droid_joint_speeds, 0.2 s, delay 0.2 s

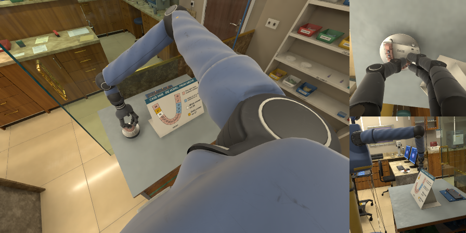R joints 93 34 -122 101 -66 1 -118, 697 -220 962, -11 -5 -99, 7 -100 5, 1, tips 0 -14 176, 15 7 176, -15 12 178. Torso joints 923. Base. Head -45 52. Camera 111 -60 1731, 43 -43 -79, -71 -71 0

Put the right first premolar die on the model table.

[-0.01, 0.01, -0.01, 0.10, 0.02, -0.19, 0.13, 1.00, 0.000, 0.000, 0.000, 0.000, 0.000, 0.000, 0.000, 0.000, 0.000, 0.000, 0.000, 0.000, 0.00, 0.00, 0.00]
